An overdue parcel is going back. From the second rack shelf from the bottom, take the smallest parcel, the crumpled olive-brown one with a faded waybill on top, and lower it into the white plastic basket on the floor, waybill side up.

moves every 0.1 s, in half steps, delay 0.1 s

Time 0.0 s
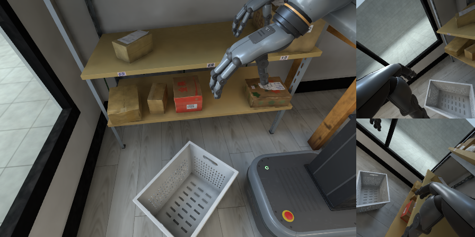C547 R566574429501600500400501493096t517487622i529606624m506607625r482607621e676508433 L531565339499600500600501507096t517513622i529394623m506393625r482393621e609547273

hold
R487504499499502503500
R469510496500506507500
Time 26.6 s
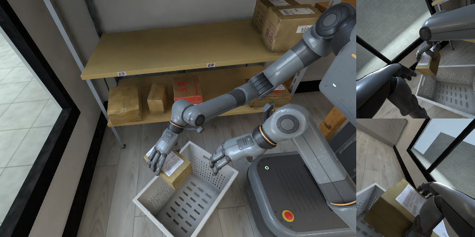C547 R478666344491599489437486423096t517488621i530616617m506611622r482612619e578621404 L533631324499600500600501508096t517513622i529394623m506393625r482393621e609630268

R518592450503468498500i503495502m499494501r500490503e466478470
R517586453503470498500i503496502m499494501r500490503e458470465
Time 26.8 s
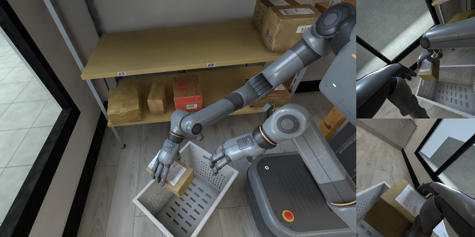C547 R480677339493599490446488416096t517488621i530615617m506611622r482612619e575619401 L533631324499600500600501508096t517513622i529394623m506393625r482393621e609630268

R513578461503474498500i503496502m499495500r500491503e458468451
R510564467503478498500i503495502m499495500r499491503e463470443
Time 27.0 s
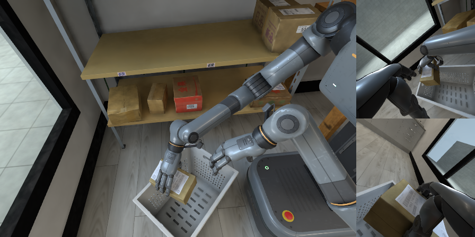C547 R482686334495599490456489411096t517488621i530616617m506611622r482611619e571616398 L533631324499600500600501508096t517513622i529394623m506393625r482393621e609630268

R510548475503484501500i503495501m499495500r499491503e470472446
R506528484503490501500i503495502m499495501r499491503e481476460
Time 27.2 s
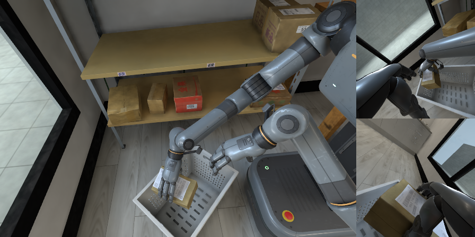C547 R483693330497600491463490408096t516488621i530615617m506611622r482612619e566613391 L533631324499600500600501508096t517513622i529394623m506393625r482393621e609630268

Ri503496502m499494501r499491503e490488480
Ri503496502m499494501r499491503
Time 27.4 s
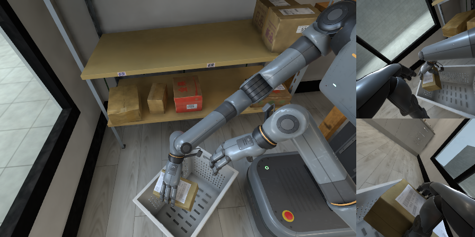C547 R484696329497600492466491406096t516488621i530615617m506611622r482612619e564610386 L533631324499600500600501508096t517513622i529394623m506393625r482393621e609629268

R498498501500500500500i503495502m499494501r499490503
R500498500i503495502m499494501r499490503
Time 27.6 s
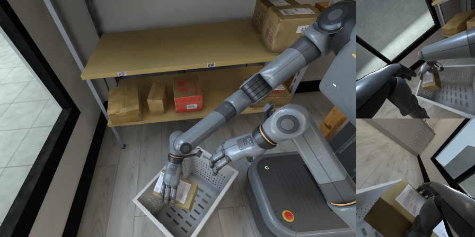C547 R484696329497600492466491406096t517488621i530616617m506611622r482612619e564610386 L533631324500600500600501508096t517513622i529394623m506393625r482393621e609630268

Ri503495502m499495501r499491503
Ri503496502m499495501r499491503
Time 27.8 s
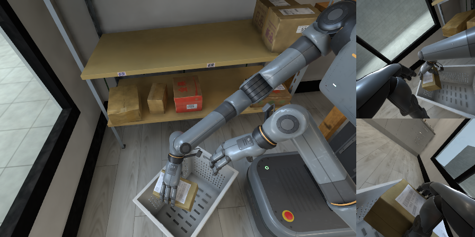C547 R484696329497600492466491406096t517488621i530615617m506611622r482612619e564609386 L533631324500600500600500508096t517513622i529394623m506393625r482393621e609630268

R501500502i503496502m499495501r499491503 L500502500
R500506500i503495502m499495501r499491503e499510503 L500506500e500508500
R500514500i503495502m499495501r499490503e499518503 L500514500e498518501
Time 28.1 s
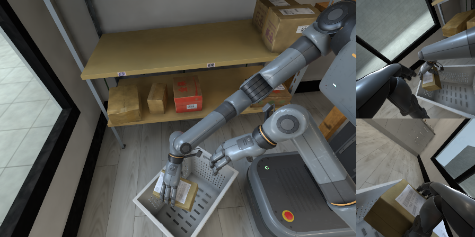C547 R484696329497600492466491406096t516488621i530616617m506611622r482612619e564609386 L533631324500600500600501508096t517513622i529394623m506393625r482393621e609630268

R498522501i503495502m499495501r499490503e499528503 L500522500e498526501
R500528500i503495502m499495501r499491503e501534502 L500530500e500532500
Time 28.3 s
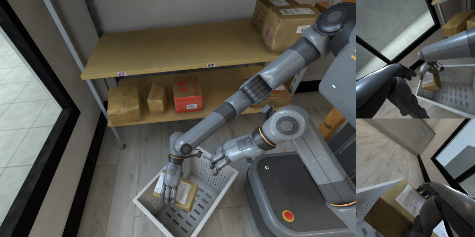C547 R484698329497600492466491406096t516488621i530615617m506611622r482612619e564611386 L533633324499600500600501508096t517513622i529394623m506393625r482393621e609631268

R500536500i503495502m499495501r499491503e499538498 L503538501e502538499
R499544498t499517503i503495502m499495501r499491503e496536493 L502546499e503542498
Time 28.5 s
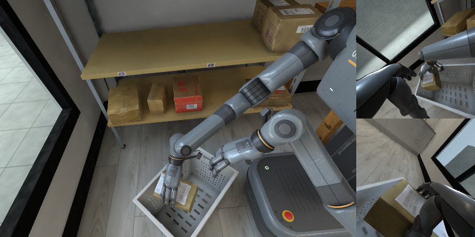C547 R484701329497600492466491406096t516488621i530615617m506611622r482612619e564615386 L533636324499600500600501508096t517513622i529394623m506393625r482393621e609635268

R498550501i503496502m499495501r499491503e492534488 L500552500e505544497
R500546500i503496502m499495501r499491503e496536491 L500550500e503542498
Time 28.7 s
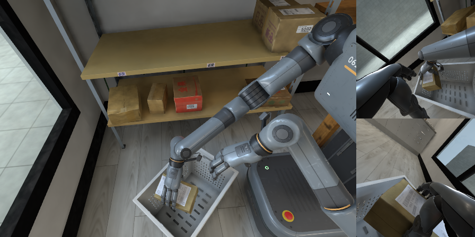C547 R484706329497600492466491406096t516488621i530615617m506611622r482612619e564619385 L533641324500600500600501508096t517513622i529394623m506393625r482393621e609639268

R500540500i503495502m499495501r499491503e499538498 L500542500e502540499
R500538500i503495501m499495500r499490503e500540500 L500538500e500540500
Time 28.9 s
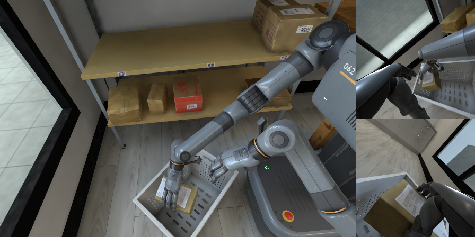C547 R484711329497600492466491406096t516488621i530616618m506611622r482612619e563622384 L533647324500600500600500508096t517513622i529394623m506393625r482393621e610644268

R500538500i503495501m499495500r499490503e500540500 L500540500e500542500
R499536498i503496502m499495501r499491503e501542502 L500538500e498540501
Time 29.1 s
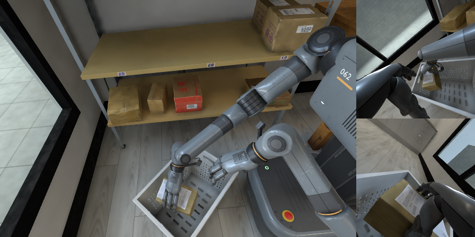C547 R484716329497600492466491406096t516488621i530615617m506611622r482612619e563626384 L533651324499600500600501508096t517513622i529394623m506393625r482393621e610648268

R499538498i503496502m499495501r499491503e498540501 L502540499e500542500
R500538500i503495502m499495501r499491503e501544504 L500538500e498542501
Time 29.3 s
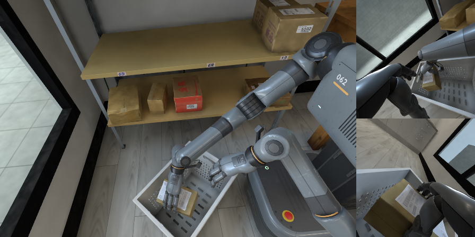C547 R484720329497600492466491406096t517488621i530615617m506611622r482611619e563631384 L533655324500600500600500508096t517513622i529394623m506393625r482393621e610652268

R500540500i503495502m499495501r499491503e501542502 L500542500e500542500
R500538500i503496502m499495501r499491503e501542502 L501540502e500542500
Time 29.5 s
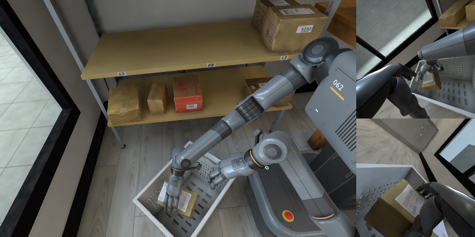C547 R484725329497600492466491406096t516488621i530615617m506611622r482612619e563635384 L533660324500600500600501508096t517513622i529394623m506393625r482393621e610657268

R498536501t499518503i503496502m499495501r499491503e501542502 L502538499e500540500
R500536500i503495502m499495501r499490503e501542502 L500536500e498540501
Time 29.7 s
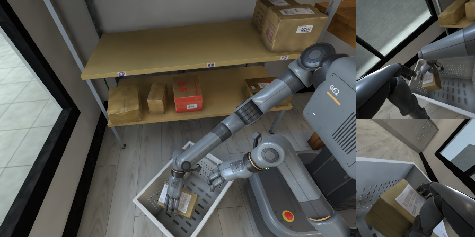C547 R484729329497600492466491406096t517488621i530615617m506611622r482612619e563640384 L533664324500600500600500508096t517513622i529394623m506393625r482393621e610661268

R500540500i503495502m499495501r499490503e499538498 L500542500e500540500
R500540500i503495502m499495501r499490503e499538498 L500542500e500540500
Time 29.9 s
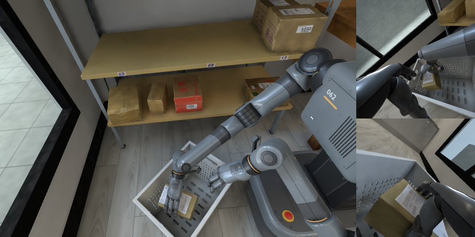C547 R484733329497600492466491406096t517488621i530616617m506611622r482612619e563644384 L533668324499600500600501508096t517513622i529394623m506393625r482393621e610666268

R500538500i503496502m499495501r499491503e500540500 L500540500e500540500
R499536498i503496502m499495501r499491503e501542502 L500538500e498540501
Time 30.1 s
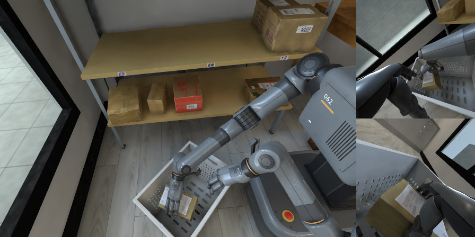C547 R484738329497600492466491406096t517488621i530615617m506611622r482611619e563648384 L533673324500600500600500508096t517513622i529394623m506393625r482393621e610670268

R499538498i503495502m499495501r499491503e498542501 L500540500e500542500
R500538500i503495502m499495501r499490503e501544504 L500538500e498542501
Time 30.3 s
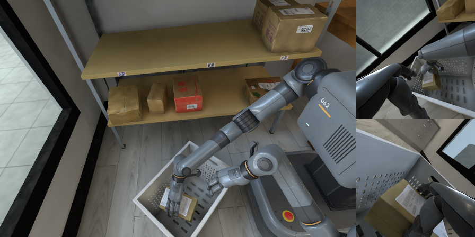C547 R484742329497600492466491406096t517488621i530616617m506612622r482612619e563653384 L533677324499600500600501508096t517513622i529394623m506393625r482393621e610674268

R500538500i503495502m499495501r499490503e501542502 L501540502e500542500
R500540500i503495502m499495501r499490503e500540500 L503540501e500542500
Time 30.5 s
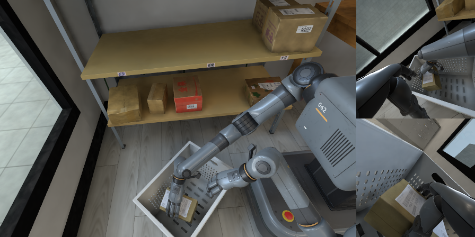C547 R484746329497600492466491406096t517488621i530616617m506612622r482612619e563657384 L532682324500600500600500508096t517513622i529394623m506393625r482393621e610679268

R498540501i503495502m499495501r499490503e500540500 L502542499e500542500
R498538501i503495502m499495501r499491503e501544504 L500540500e500542500
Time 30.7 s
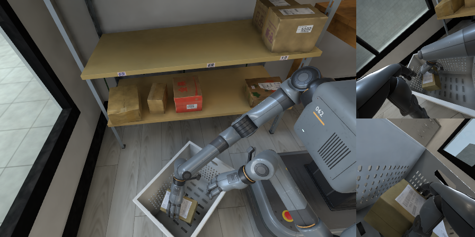C547 R484751329497600492466491406096t517488621i530616617m506611622r482612619e563662384 L533686324499600500600501508096t517513622i529394623m506393625r482393621e610683268

R500538500i503495502m499495501r499491503e501544502 L500540500e498542501
R500540500i503495502m499495501r499491503e501542502 L500540500e500542500
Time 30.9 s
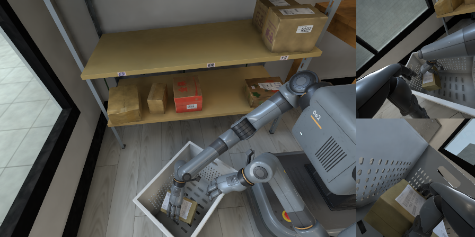C547 R484755329497600492466491406096t517488621i530615617m506611622r482612619e563666384 L533691324499600500600501508096t517513622i529394623m506393625r482393621e610688268

R500540500i503495502m499495501r499490503e500542500 L500540500e500542500
R498540501i503495502m499495501r499490503e500542500 L500542500e500542500
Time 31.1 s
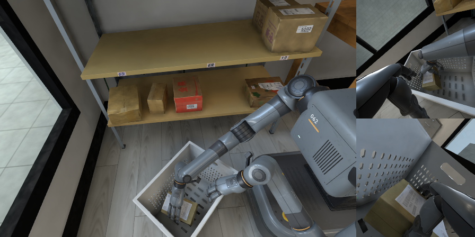C547 R484760329497600492466491406096t517488621i530615617m506611622r482612619e563671384 L533695324499600500600501508096t517513622i529394623m506393625r482393621e610692268

R500540500i503495502m499495501r499490503e501542502 L500542500e500542500
R500536500i503495502m499495501r499491503e502544506 L500538500e497542499
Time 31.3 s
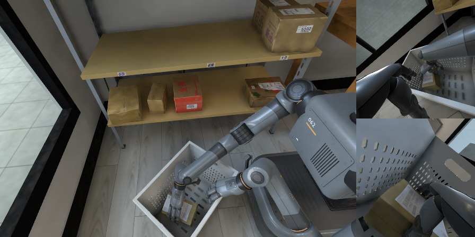C547 R484764329497600492466491406096t517488621i530615617m506611622r482612619e563676384 L533699324499600500600501508096t517513622i529394623m506393625r482393621e610697268

R500528500i503495502m499495501r499491503e506550513 L500530500e494540502
R500520500i503495502m499495501r499491503e506542513 L500520500e493532504
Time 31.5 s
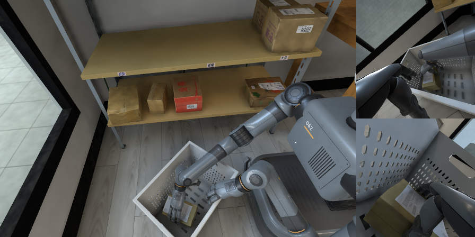C547 R484769329497600492466491406096t517488621i530615617m506611622r482612619e563680385 L533704324500600500600500508096t517513622i529394623m506393625r482393621e610701268

R497510499i503495502m499495501r499490503e501522504 L500512500e497520502
Ri503495502m499495501r499490503e499506498
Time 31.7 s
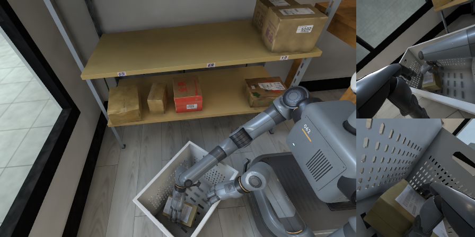C547 R484771329497600492466491406096t517488621i530615617m506611622r482612619e564685386 L533706324500600500600500508096t517513622i529394623m506393625r482393621e609705268

Ri503495502m499495501r499490503
R502500499i503495502m499495501r499491503
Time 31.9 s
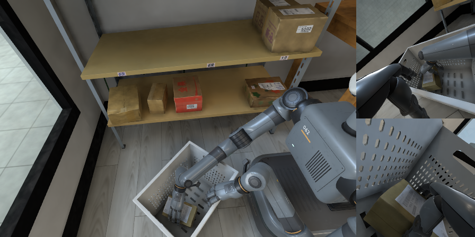C547 R484772329497600492466491406096t517488621i530615617m506611622r482612619e564686386 L533707324499600500600501508096t517513622i529394623m506393625r482393621e609706268

Ri503495502m499495501r499491503
Ri503495502m499495501r499491503
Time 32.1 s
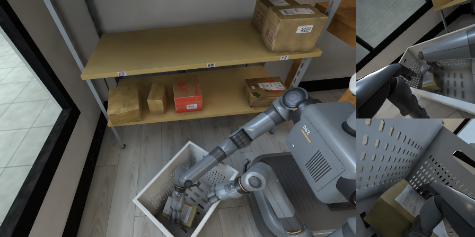C547 R484772329497600492466491406096t517488621i530615617m506611622r482612619e564686386 L533707324499600500600501508096t517513622i529394623m506393625r482393621e609706268

Ri503495502m499495501r499490503
Ri503495502m499495501r499490503 L501502502
R500500500i503495502m499495501r499490503
